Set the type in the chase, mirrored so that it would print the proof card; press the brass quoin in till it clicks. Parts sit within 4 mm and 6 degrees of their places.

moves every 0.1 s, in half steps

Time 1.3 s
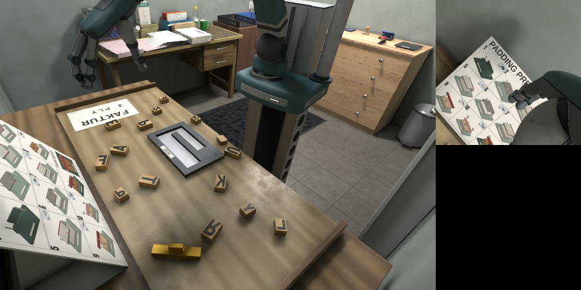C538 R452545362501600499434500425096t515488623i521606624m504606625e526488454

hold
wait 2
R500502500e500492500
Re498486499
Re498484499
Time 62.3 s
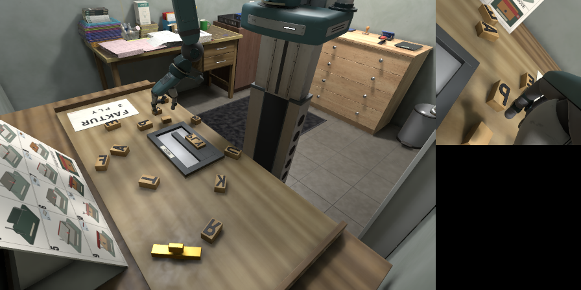C538 R453615450493599513412500452032t515514625i515579626m507544574e475474459

hold
R503520499498502499500t500505500i500494500
R506538499
R504544498498502499500t500505500i500494500
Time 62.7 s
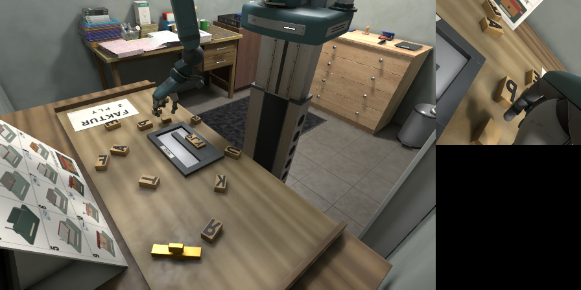C538 R454620450494599512412500453026t515518625i515574626m507544574e473478458

R501538498t500505500i500493500
R501522498t500505500i500493500
Rt500505500i500493500
R500500500t500505500i501492500
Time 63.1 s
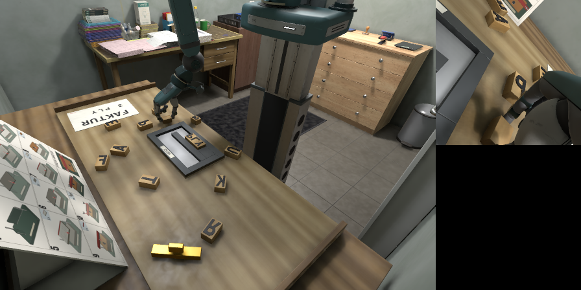C538 R454624450494599512412500453019t515522625i515568626m507544574e472483457

Rt500503499i501495499
Rt500507498i501492497m500500498
Rm500500497
Rt501510498i501491498
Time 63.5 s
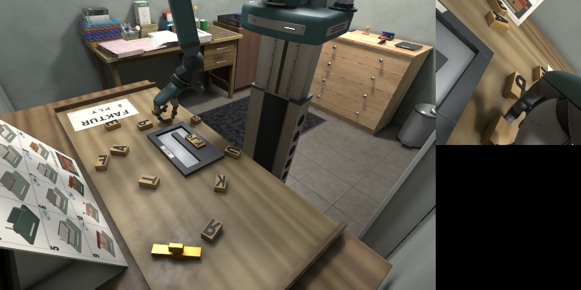C538 R454624450494599512412500453018t515522624i515567625m507544572e472483457

Rm500500497
hold
R500496500m500500497
R501472498499500502500
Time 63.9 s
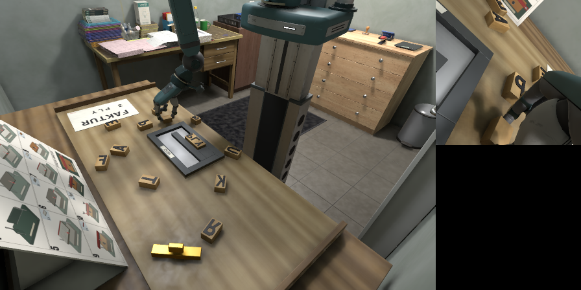C538 R454623450494599512412500453018t515522624i515567626m507544569e472483457

R508450491498498506500m500500497
R534452465489492519500
R559464436481486531500m500500497
R579482413479480524500
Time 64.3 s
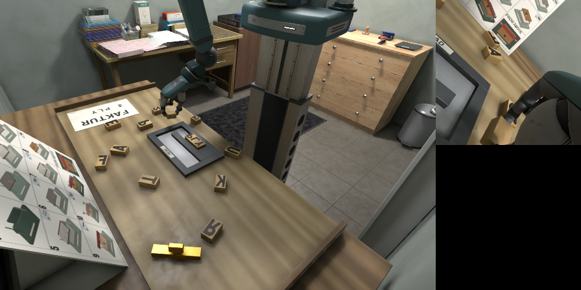C538 R462613440479598501417482448018t515522624i515567626m507544566e475480451

R583498407482476509500
R568506423489480498500
R546506447496486492500
R525504471
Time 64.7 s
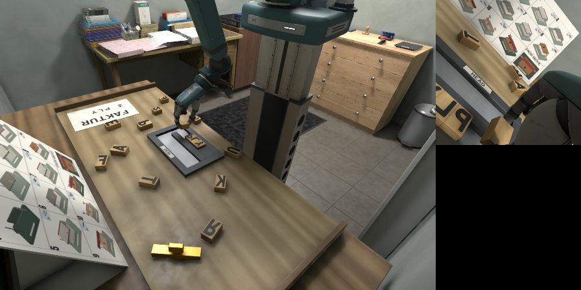C538 R474614426480598492424480439018t515522624i515567626m507544565e482484436

R510502490499498497500
hold
hold
R501500498
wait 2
R501500498500500500500
